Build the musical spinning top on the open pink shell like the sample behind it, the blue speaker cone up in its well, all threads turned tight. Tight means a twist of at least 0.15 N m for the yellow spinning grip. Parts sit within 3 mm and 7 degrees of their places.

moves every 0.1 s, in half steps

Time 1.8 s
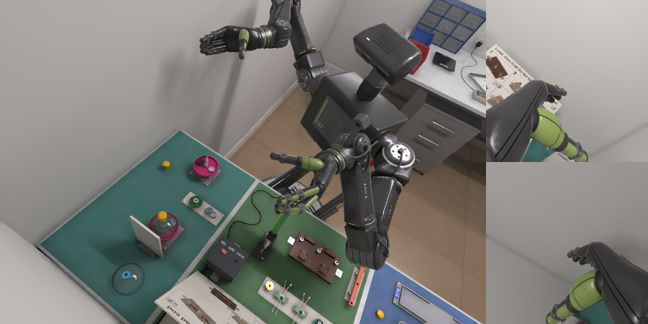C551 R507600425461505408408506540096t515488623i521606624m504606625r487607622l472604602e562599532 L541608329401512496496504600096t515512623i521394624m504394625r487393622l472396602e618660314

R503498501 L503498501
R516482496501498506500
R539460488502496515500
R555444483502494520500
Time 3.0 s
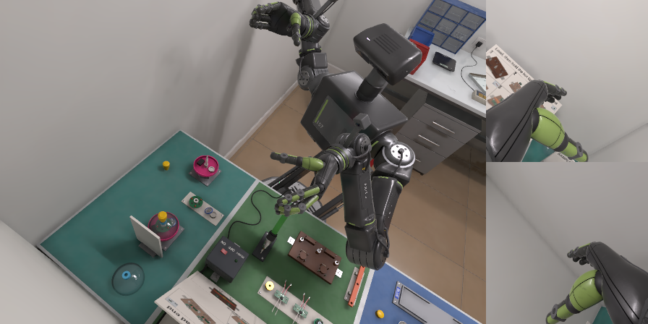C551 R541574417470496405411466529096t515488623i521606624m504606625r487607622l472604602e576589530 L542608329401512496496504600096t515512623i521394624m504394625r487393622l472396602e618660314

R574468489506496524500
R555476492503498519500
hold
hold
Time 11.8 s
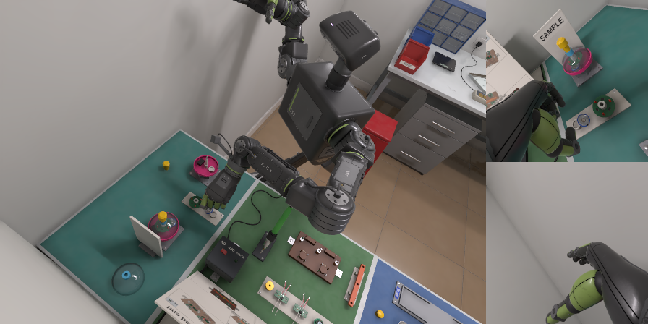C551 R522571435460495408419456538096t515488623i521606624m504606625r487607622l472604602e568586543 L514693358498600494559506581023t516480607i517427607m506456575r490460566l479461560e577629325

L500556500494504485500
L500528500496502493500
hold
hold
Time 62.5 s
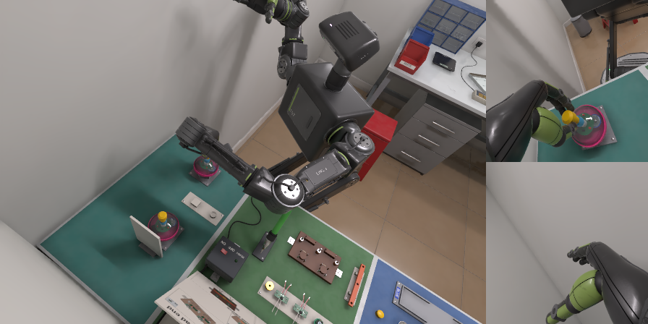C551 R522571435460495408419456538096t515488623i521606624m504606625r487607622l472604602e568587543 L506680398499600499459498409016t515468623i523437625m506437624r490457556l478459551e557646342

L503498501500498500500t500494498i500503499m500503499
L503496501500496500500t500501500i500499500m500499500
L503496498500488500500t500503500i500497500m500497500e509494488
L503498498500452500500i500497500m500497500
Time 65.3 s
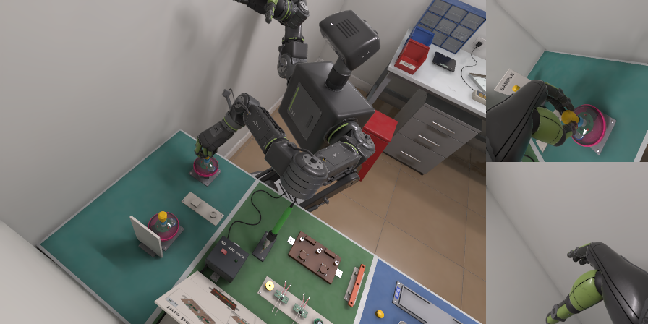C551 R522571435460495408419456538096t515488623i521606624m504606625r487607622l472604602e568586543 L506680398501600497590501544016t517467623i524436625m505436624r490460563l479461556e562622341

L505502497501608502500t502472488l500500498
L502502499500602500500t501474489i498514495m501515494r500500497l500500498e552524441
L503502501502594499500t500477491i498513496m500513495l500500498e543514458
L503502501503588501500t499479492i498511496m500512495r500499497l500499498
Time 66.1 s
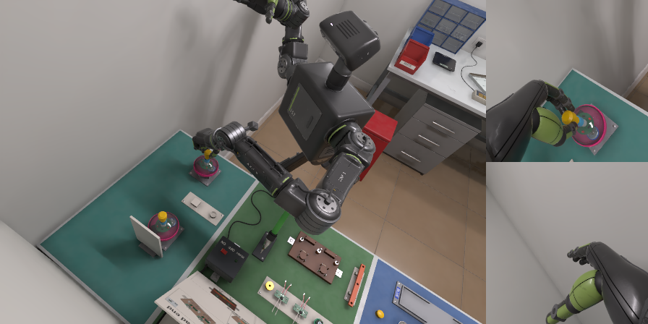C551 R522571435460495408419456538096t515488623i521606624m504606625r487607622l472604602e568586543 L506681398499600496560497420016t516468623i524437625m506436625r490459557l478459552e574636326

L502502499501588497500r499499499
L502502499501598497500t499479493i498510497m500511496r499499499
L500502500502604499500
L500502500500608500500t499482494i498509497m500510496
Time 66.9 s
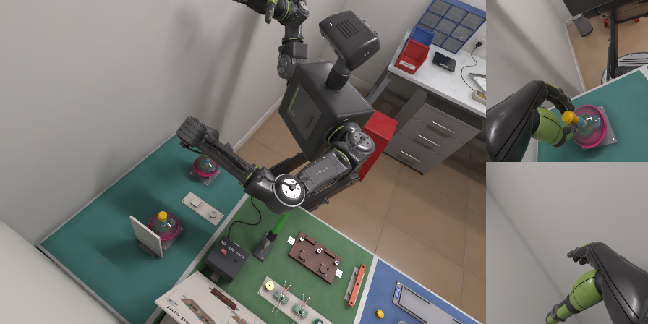C551 R522571435460495408419456538096t515488623i521606624m504606625r487607622l472604602e568586543 L506680398499600498460498408020t517471624i524436625m506435625r490458556l478458551e557645341

L503498501500464500500
L504498500500422500500e548494442
L503496498500400500500
L504496500500396500500r500501501
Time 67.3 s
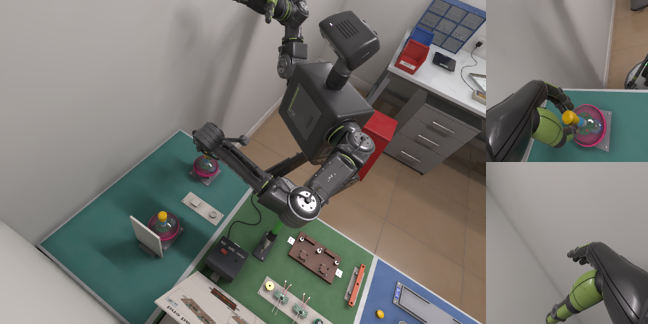C551 R522571435460495408419456538096t515488623i521606624m504606625r487607622l472604602e568587543 L506681398500600497517497401025t517473624i524433625m506432625r490458556l478458551e566644332

L504496503503404501500t499501500i500499500r500501502l500500503e553462455
L504496503503412501500t499502500r500501506l501502505
L501496502501416502500m500499500r500501505l500501503
L501498502500418500500i500499500l501502505e514454497
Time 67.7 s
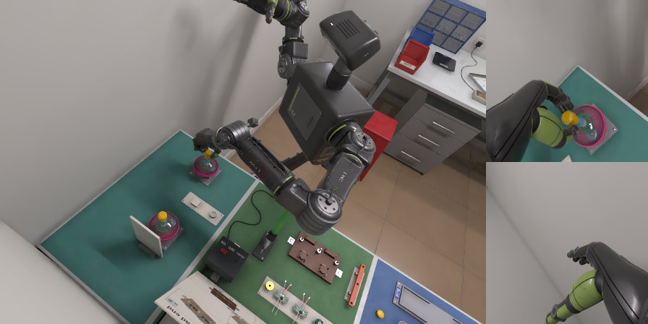C551 R522571435460495408419456538096t515488623i521606624m504606625r487607622l472604602e568586543 L506681398500600497574498433027t516474624i524432625m506431625r490460562l478460555e574636325

L501498502500418500500t499501500r500500502e501444511
L502498503500414500500r500500502
L501498502500410500500r500500502l500500502
L498500501500406500500r500500502e460464547
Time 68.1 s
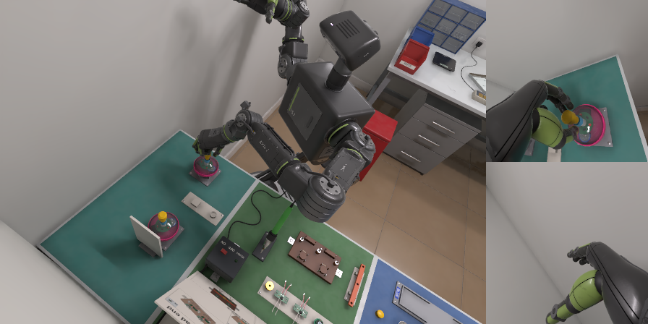C551 R522571435460495408419456538096t515488623i521606624m504606625r487607622l472604602e568586543 L506680398500600497600499492028t515475624i524431625m506431625r490460564l478461559e572626329

L498498501500400500500r500500502
L498498501500394500500
L498498501499392498500e440478586
L500498500499402498500i500499500
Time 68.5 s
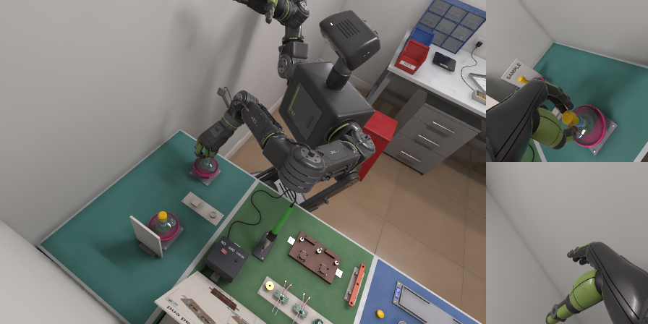C551 R522571435460495408419456538096t515488623i521606624m504606625r487607622l472604602e568586543 L506680398500600498582501557028t515475624i524431625m506431625r490460566l478461560e560620344

L502498499497438499500t501493499i499503500m500504499r500500499l501500499
L502500499499474498500t500497500i500504500m500505500r500500501l501500500
L503500498499492498500t500497500
Lt499499501i500504500m500499500r500500501
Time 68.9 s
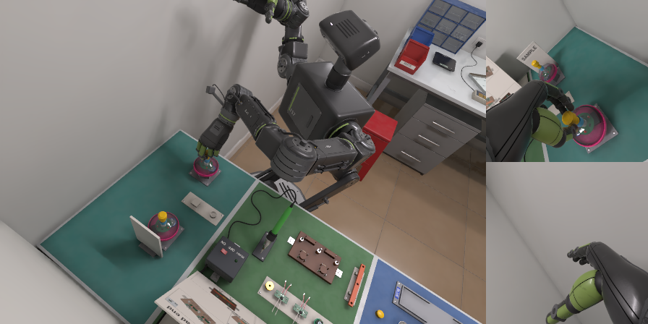C551 R522571435460495408419456538096t515488623i521606624m504606625r487607622l472604602e568586543 L506680398501600497563502578021t515471624i524435625m507435625r490460566l479461560e556620351

Lm500498500
L502498499500512500500t500499500i499500500m500502500
L502500499502552499500t501487496i499506498m499509498r500500498l500500498
L502502499502590499500t502483494i499508497m499511496r500500497e545506429
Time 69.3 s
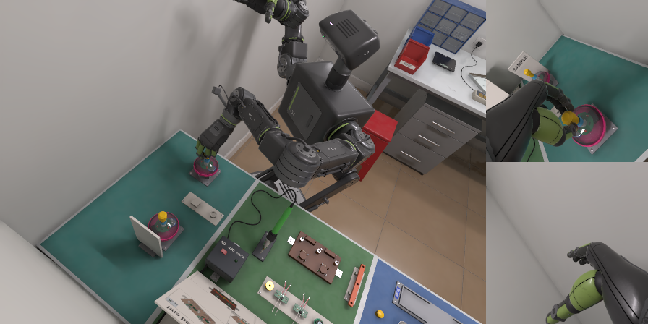C551 R522571435460495408418456538096t515488623i521606624m504606625r487607622l472604602e568586543 L506680398501600497580501559018t516469624i523437625m506436625r490460565l479461559e558620347

L505502497501606502500t501487496i499507498m500507497r500500497l501500497
L505500497501608502500t500485495i499507498m500508497r500500497
L504500500502602499500t500482494i499508498m500509497r500500497l501500497e555528433
L503502501502594499500t500478492i499511497m500512496r500500497e546516452
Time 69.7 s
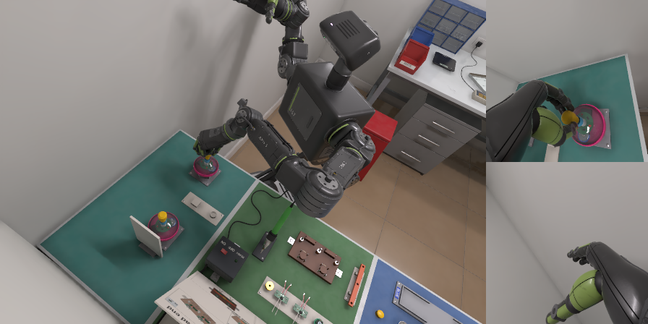C551 R522571435460495408419456538096t515488623i521606624m504606625r487607622l472604602e568586543 L506681398501600496599499486016t516468623i524437625m506436625r490460561l479461555e570624331

L502500499503588501500t500476491i498512496m500513495r500500497l500500498
L502500499503582501500t501476490m500513494r500499497l500500498
L501500497503578501500t501478491i498510496l500500498
L499500498500580500500t501479492i499509497m499511495r500499498l500499498
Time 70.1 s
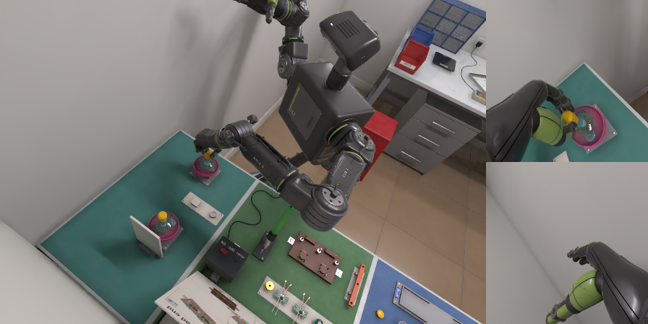C551 R522571435460495408419456538096t515488623i521606624m504606625r487607622l472604602e568586543 L507681398500600497573498431016t516468623i523438624m506436625r490460558l479461553e575630326

L499500498500580500500t500480493r500499498e478570505
L502500499500584500500l500499499e468586516
L501502497500592500500t500481493i498508497m500510496r499499499l500499499
L499502498500602500500r499499499
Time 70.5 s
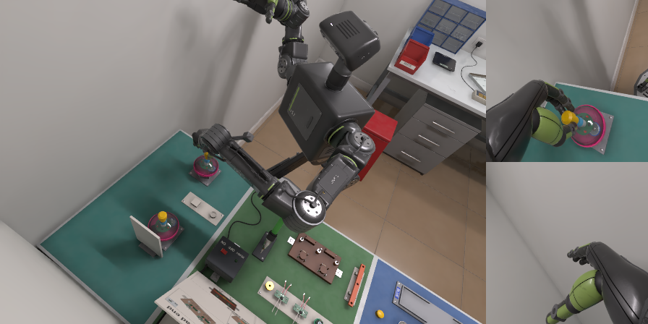C551 R522571435460495408419456538096t515488623i521606624m504606625r487607622l472604602e568586543 L507681398500600498515498401016t516468623i523438624m505436625r490459557l478459551e569644329

L500500500500608500500t500482493l500499499
L500500500500600500500t500480493i499509497r500498499
L501500502500560500500t500478492i499510497m500511495
L503500501498520501500t500477491m500512495
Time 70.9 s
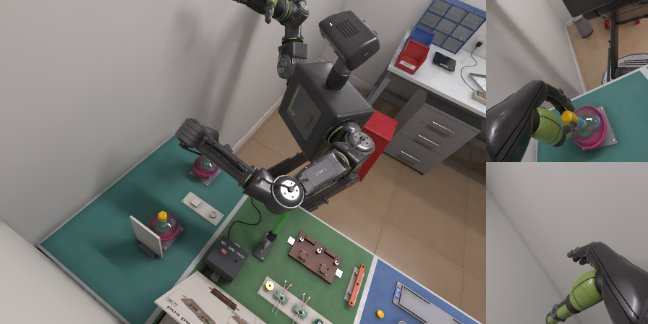C551 R522571435460495408419456538096t515488623i521606624m504606625r487607622l472604602e568586543 L506681398500600500459500409016t516468623i524438624m505436625r490457556l478458551e557647341

L502500499
hold
Lt500484495i499507498m500509497
L502498499498498501500t500495499i500502499m500503499
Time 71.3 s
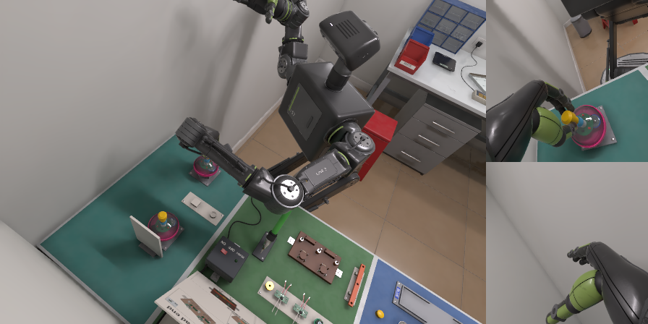C551 R522571435460495408419456538096t515488623i521606624m504606625r487607622l472604602e568586543 L506681398499600499459499409016t516468623i524438625m505436625r490457556l478458551e557647342

L502496499500496500500t500501500i500499500m500499500e502490495
L502496499500496500500t500503500i500497500m500497500
L502496499500486500500i500497500m500497500
L503496501498448501500
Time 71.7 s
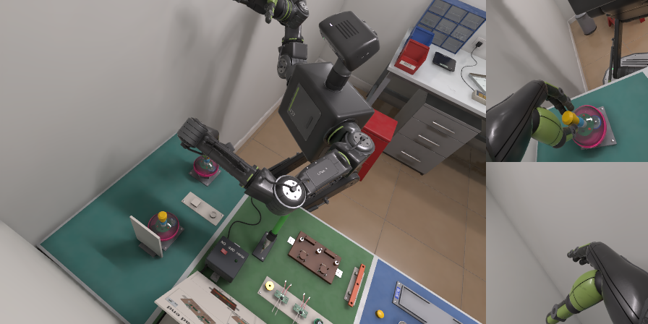C551 R522571435460495408418456538096t515488623i521606624m504606625r487607622l472604602e568587543 L506680398499600498468498405023t515472624i524435625m505433625r490457556l478458551e558646340

L503498501498412501500
L503498498501398502500e562488434
L504498500501396502500
L503496501503404501500t500501500r500501502l500501501
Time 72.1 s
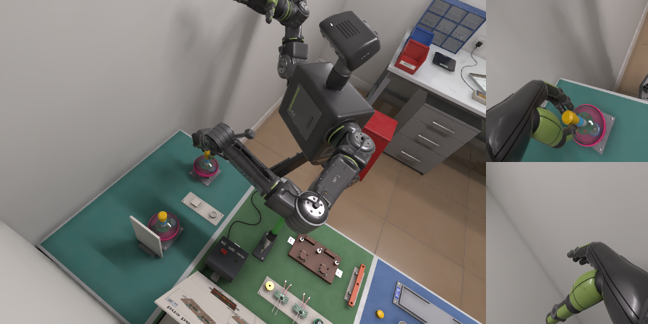C551 R522571435460495408419456538096t515488623i521606624m504606625r487607622l472604602e568586543 L507681398500600497541497409023t515472623i524434625m505432625r490457556l478458551e570643328

L502498503503412501500t500502501i500499501r500502504l500501504
L502498503500414500500t500503501i500498501m501499500r500504505l500501503
L502498503500414500500r500502506l501501505
L501498502500414500500i500499500r500500504
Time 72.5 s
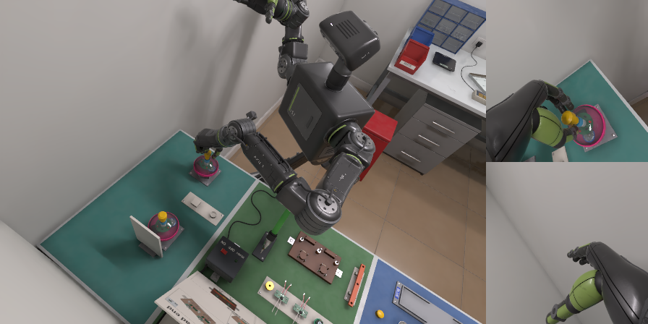C551 R522571435460495408419456538096t515488623i521606624m504606625r487607622l472604602e568586543 L506681398500600496584498446027t515474624i524432625m506432625r490460561l478460555e574636325

L500498500500410500500r500499503l500500503
L500498500500404500500i500499500r500500502l500500502
L498498501500398500500r500500502
L498498501498394501500r500500502
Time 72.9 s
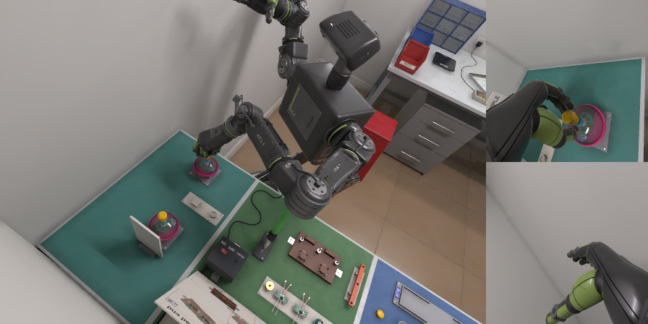C551 R522571435460495408419456538096t515488623i521606624m504606625r487607622l472604602e568586543 L506680398500600498597500524028t515475624i524431625m506431625r490460565l478460558e567631333

L498498501497392499500l501500501
L498498501499394498500t500499500i500502500m500501500l501501501e445466587
L501498502499426498500t500495499e468458566
L502498499497468499500t500497500i500503500m500502500e489468534
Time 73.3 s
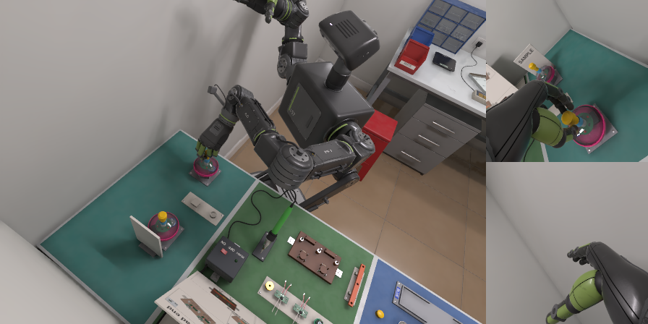C551 R522571435460495408419456538096t515488623i521606624m504606625r487607622l472604602e568586543 L506680398501600497565502576024t515472624i524433625m506432625r490460566l479461559e556625348

L503498498500490500500t500496500i500505500m500505500
L503500498500496500500t500497500
Li499502499m500501499
L502500499500504500500t501486496i499505498m500505498r500500498l500500499
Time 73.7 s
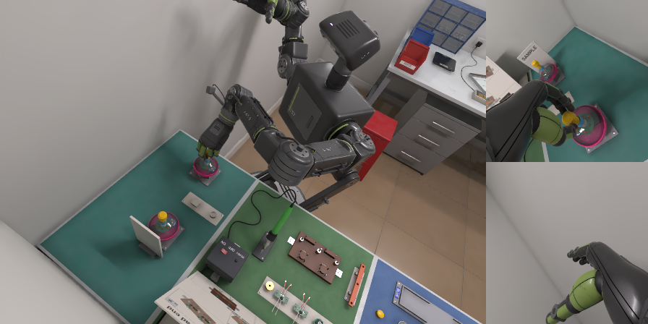C551 R522571435460495408419456538096t515488623i521606624m504606625r487607622l472604602e568586543 L506680398500600497563502578020t515471624i524436625m506435625r490460566l479461559e555623350

L502500499502540499500t502476491i498510496m499510495r500500497l500500497
L502500499502582499500t503473489i498513496m499513495e540504437
L505500497500604500500t502475490r500500497l501499497
L505502497501608502500t502474489i498515495m500514494r500500497
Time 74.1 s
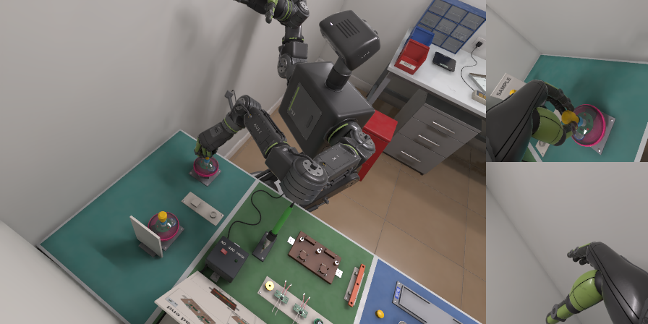C551 R522571435460495408419456538096t515488623i521606624m504606625r487607622l472604602e568586543 L506681398501600497596500529016t517467623i523437625m505436624r490460562l479460556e563624339

L503502498503604501500t501475490m500513495l501499498e559530429
L502502499500600500500t501477491i498513496r500500497l500500498e552516446
L502502499500594500500t500479492i498512496m500511496l500500498
L502500499503586501500t500480493i499511497m500510496r500499497l500500498
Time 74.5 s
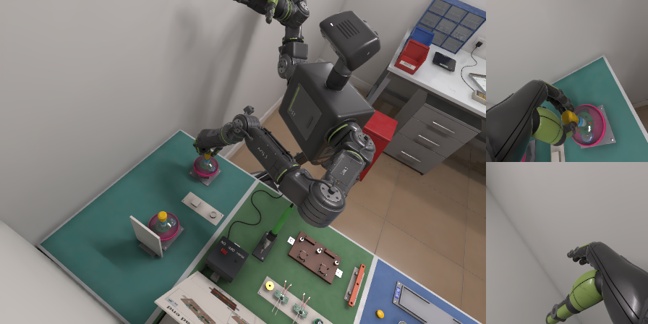C551 R522571435460495408419456538096t515488623i521606624m504606625r487607622l472604602e568586543 L506681398500600496590498457016t516467624i523437625m505436625r490460559l479460553e573629327

L502502499503582501500t499483494i499509497m500509497l500499498
L499502498502580499500t499484494r500499498
L499502498502580499500t499485495i498508498m500508497e482556505
L500502500500584500500t499485495i499507498r499499499l500499499e470570516
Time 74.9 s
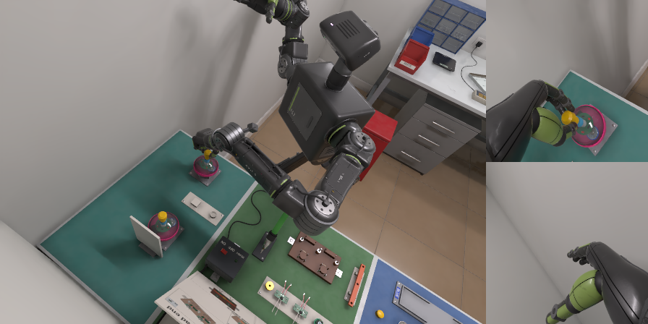C551 R522570435460495408419456538096t515488623i521606624m504606625r487607622l472604602e568586543 L506681398499600497549498413016t516468624i524438625m505436625r490459557l479459552e573638326

L501502497499590498500t499483495i499508498
L499502498499600498500t499483494i499508497r499499499
L500502500499608498500
L500502500502602499500t499487496i499506498m500506498
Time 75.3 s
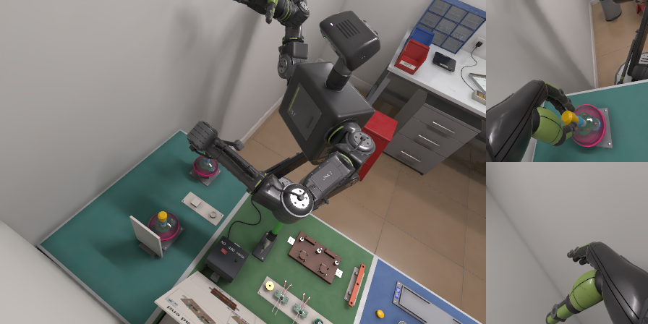C551 R522571435460495408419456538096t515488623i521606624m504606625r487607622l472604602e568586543 L506681398498600498476498403016t516468624i524438625m505436625r490458556l478458551e562646335

L501500502501562497500t500496499i500502500m500502499
L501498502t500501500i500499500m500499500
L503498501497500499500t500503500i500497500m500497500
L502498499500488500500t499503500i500496500m500496500
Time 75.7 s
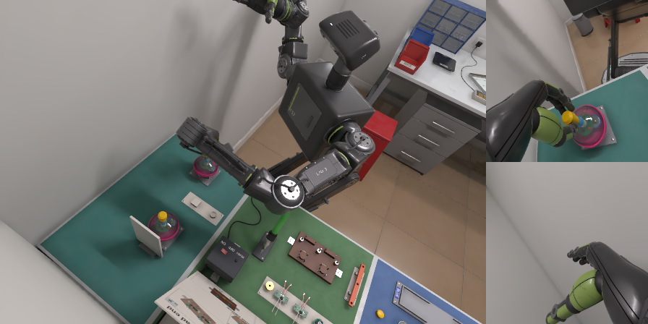C551 R522571435460495408419456538096t515488623i521606624m504606625r487607622l472604602e568586543 L506681398499600498461498408021t516471624i524436625m505434625r490458556l478458551e557647341

L502498499500452500500e529494461
L503498498500414500500m500499500
L506496499500396500500m500501500
L505494502500394500500t500502500i500499500m500501500r500501502l500501501
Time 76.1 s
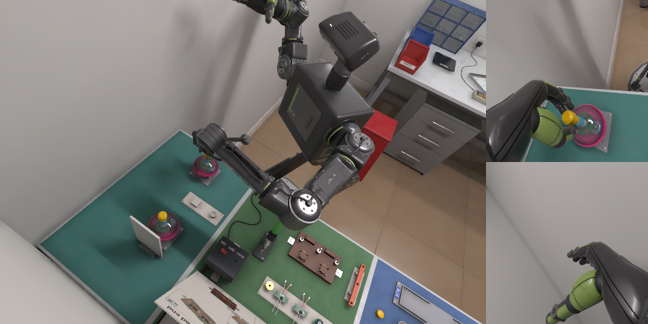C551 R522571435460495408419456538096t515488623i521606624m504606625r487607622l472604602e568587543 L506681398500600497523497403025t516472624i524433625m505432625r490458556l478458551e567645331

L504496503500402500500i499498500m501500500r500502506l501502505
L502498503501410502500r500500505l500501504
L501498502501414502500t500501500r500500503l500501503
L501498502503416501500m500499500r500500502l501502503
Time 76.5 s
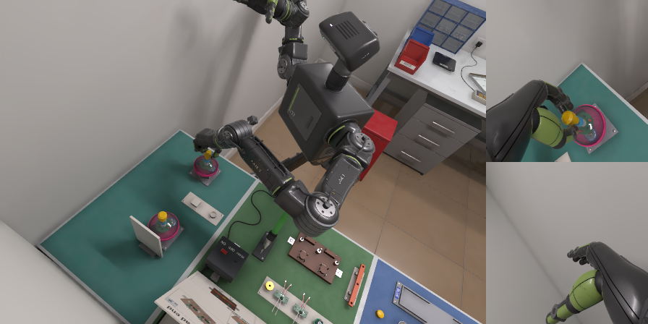C551 R522571435460495408419456538096t515488623i521606624m504606625r487607622l472604602e568587543 L506681398500600496579498439027t515474624i523431625m506432625r490459561l478460555e574639325

L501498502502414499500r500500502l501502503
L501498502500408500500r500500502
L501498502500404500500r500500502
L498498501500400500500r500500502l500499501
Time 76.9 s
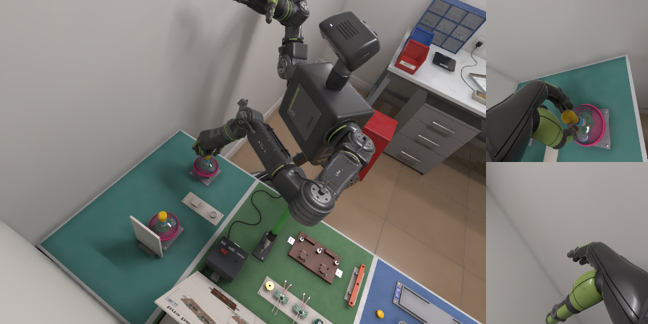C551 R522571435460495408419456538096t515488623i521606624m504606625r487607622l472604602e568587543 L506681398500600498600500504028t515474624i523431625m506431625r490459564l479462558e569633330

L498498501497396499500r500500502
L498500501497392499500l500499501
L498500501499394498500t500499500i500502500m500502500e444468586
L502498499499426498500t500496500e467458564
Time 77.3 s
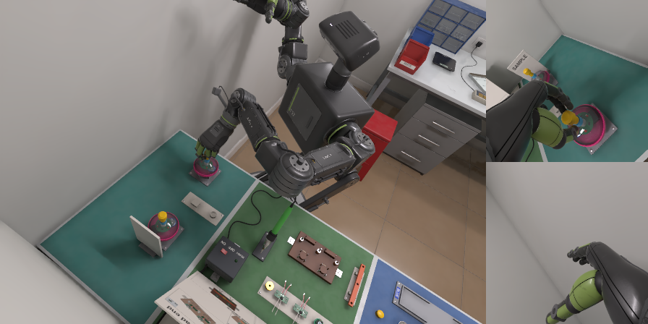C551 R522571435460495408419456538096t515488623i521606624m504606625r487607622l472604602e568587543 L506680398500600498569501572027t515474624i523432625m506432625r490459566l478461559e557628345

L502496499497466499500t500499500e488468532
L503500498499488498500t500497500i500504500m500504500
Lt499497500i500504500
L502498499i500504500m500504500e501494502
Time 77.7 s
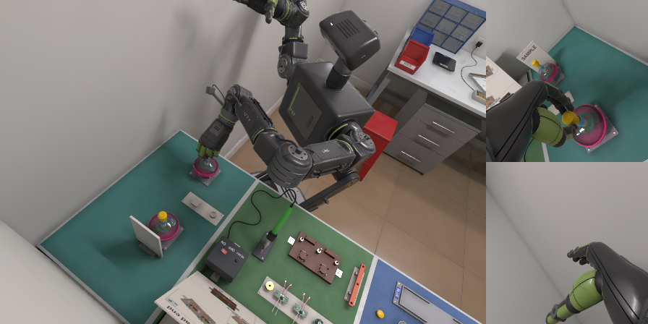C551 R522571435460495408419456538096t515488623i521606624m504606625r487607622l472604602e568586543 L506680398501600497563502578020t515471624i523436625m506435625r490459566l478461559e555624349

L502498499500504500500t500498500i500501500m500501500e505482502
L502500499500540500500t502485495i499507497m500507497r500500498l501500499e521488472
L503500501502582499500t503473489i498513495m499512494r500500497l501500497
L503500498503602501500t503472488i498514495m499513494e554514420
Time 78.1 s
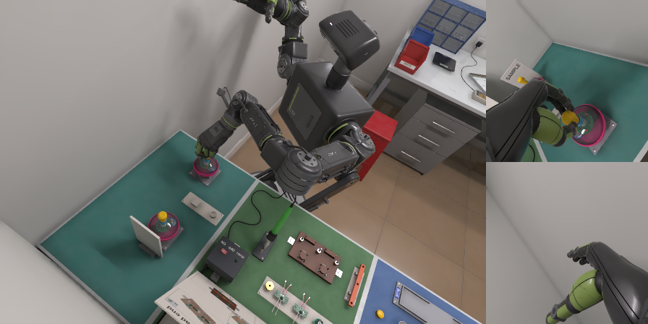C551 R522571435460495408418456538096t515488623i521606624m504606625r487607622l472604602e568586543 L506681398501600497588500547016t516468623i523437625m506436624r490459564l479461557e560623344

L505500497501608502500t502471488i498515495m499515494r500500497l501500497
L503500498501604502500i498516495m500515494r500500497
L502500499503600501500t501473489l500500498
L502500499502594499500t501475490i498514496m501513495r500500497l500500498e540528457
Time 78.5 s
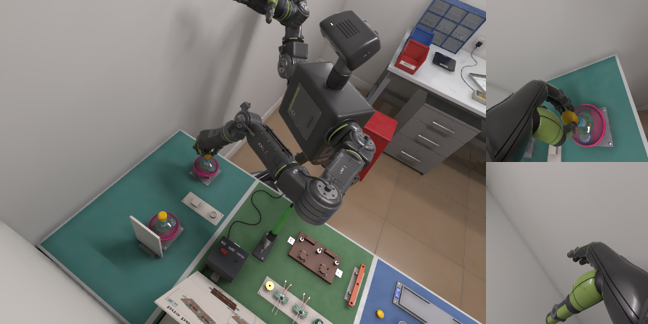C551 R522571435460495408419456538096t515488623i521606624m504606625r487607622l472604602e568586543 L506681398500600496596499473015t517468623i524438625m505437624r490459561l479461555e572629329

L502500499503586501500t500478492i498512496m500511496l500500498
L502502499503582501500t499482494i498509497m500508497r500499497l500499498
L502502499500582500500t499485495i499508497m500507497l500499498
L502502499500582500500t499487496i499507498r500499498e482562505
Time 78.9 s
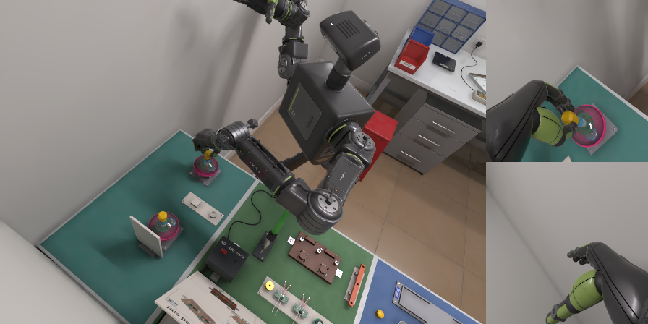C551 R522571435460495408419456538096t515488623i521606624m504606625r487607622l472604602e568586543 L506681398500600497562498421017t516469624i524437625m506436625r490459557l478460552e574635325

L502502499500586500500t500488496i499506498r500499498l500499499e469576519
L501502497499594498500t500486496i499507498
L502502499499602498500t500484495i499508498m500508497r500499499l500499499
L500500500499606498500t500482494i499509497m500509497
